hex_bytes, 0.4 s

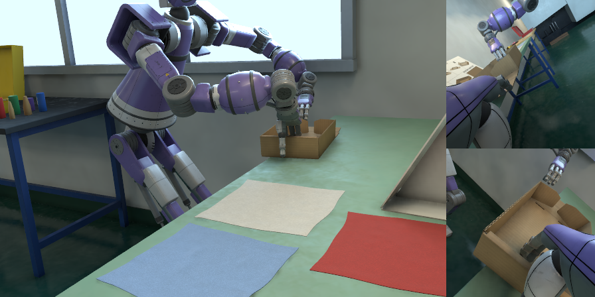R 157 405 1403, -4 99 -11, 30 12 95, 85, tips 15 -1 125, 21 102 125, 4 96 126, -13 92 122. L 272 449 1873, -8 94 -33, 23 34 91, 96, tips 15 36 106, 21 -130 107, 4 -130 108, -12 -131 104. Base. Camera 1228, -2 27 96, 100 8 0

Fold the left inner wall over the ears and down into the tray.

7DD8377E47F780B88E0008007AD7E880581F7F48018807DA8008657FE7E383591F80280780E000800800800800800800800800800800800800800800800
